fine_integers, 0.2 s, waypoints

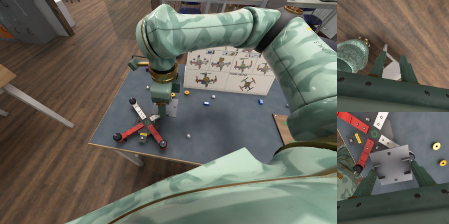R 379 -94 128, 0 -2 -100, 87 -49 1, 76. L 437 519 122, 0 0 -100, 100 3 0, 31. Base. Head -20 57. Camera 157 -24 438, 51 -19 -84, -34 -94 0
37939,-9408,12837,27013,15774,-133,7555,43741,51940,12162,21850,22551,59,3105,0,0,0,-3496,9989

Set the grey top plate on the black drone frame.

38458,-2147,9837,27349,15419,-124,6461,43738,51951,12202,21957,22407,-65,3105,-1,9,4,-3495,9990
